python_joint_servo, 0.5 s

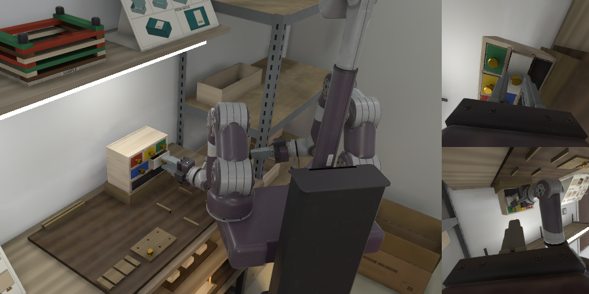R joints 4 24 49 98 -80 -74 9, 421 0 211, 26 93 -26, -96 28 1, 0. L joints -5 43 65 71 49 -89 95, 510 314 137, 73 68 -1, 6 -7 -100, 30. Torso joints 772. Base. Camera -866 490 1042, 83 -23 -51, -22 -97 8
right.servo_j([0.062, 0.427, 0.852, 1.718, -1.396, -1.284, 0.160])
right.gripper.move(0.000)
left.servo_j([-0.096, 0.745, 1.141, 1.239, 0.850, -1.556, 1.654])
left.gripper.move(0.030)
torso.move(0.772)
base.move(0.000, 0.000, 0.000)

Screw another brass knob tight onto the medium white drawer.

left.servo_j([-0.096, 0.674, 1.289, 1.105, 0.850, -1.521, 2.676])
